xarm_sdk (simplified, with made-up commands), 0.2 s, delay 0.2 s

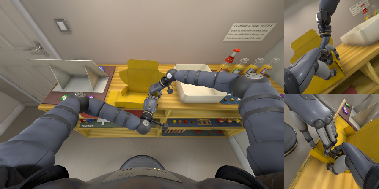R 552 -98 881, -1 -14 -99, 9 99 -14, 26, tips 15 27 124, 21 68 125, 4 69 125, -12 66 122, -28 66 109. L 481 -84 903, 56 -23 -79, -77 19 -61, 35, tips 16 -27 123, 22 -84 125, 4 -70 125, -12 -69 121, -28 -71 109. Base. Head 0 52. Camera 122 0 1460, 62 0 -78, 0 -100 0
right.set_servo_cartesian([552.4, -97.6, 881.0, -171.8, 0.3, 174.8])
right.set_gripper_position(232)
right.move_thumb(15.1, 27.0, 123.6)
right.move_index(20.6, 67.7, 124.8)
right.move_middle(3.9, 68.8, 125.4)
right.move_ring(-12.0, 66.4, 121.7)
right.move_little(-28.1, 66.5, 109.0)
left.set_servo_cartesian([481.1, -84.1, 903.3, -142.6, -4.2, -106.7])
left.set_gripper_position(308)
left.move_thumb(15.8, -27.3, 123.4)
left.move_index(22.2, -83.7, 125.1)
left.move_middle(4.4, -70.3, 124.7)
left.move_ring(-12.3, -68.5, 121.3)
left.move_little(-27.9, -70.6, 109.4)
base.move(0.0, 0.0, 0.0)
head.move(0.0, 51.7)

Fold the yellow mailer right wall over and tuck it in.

right.set_servo_cartesian([553.8, -96.0, 879.9, -171.9, 0.1, 174.8])
right.set_gripper_position(100)
right.move_thumb(19.1, 35.0, 121.6)
right.move_index(20.6, 67.3, 125.3)
right.move_middle(3.9, 68.4, 125.3)
right.move_ring(-12.0, 66.2, 121.6)
right.move_little(-28.0, 66.6, 109.0)
left.set_servo_cartesian([485.4, -81.7, 891.1, -144.7, -3.5, -106.2])
left.set_gripper_position(176)
left.move_thumb(15.2, -30.7, 122.7)
left.move_index(21.4, -71.3, 124.6)
left.move_middle(4.4, -70.6, 124.8)
left.move_ring(-12.3, -69.0, 121.3)
left.move_little(-27.8, -70.5, 109.4)
head.move(0.1, 51.6)
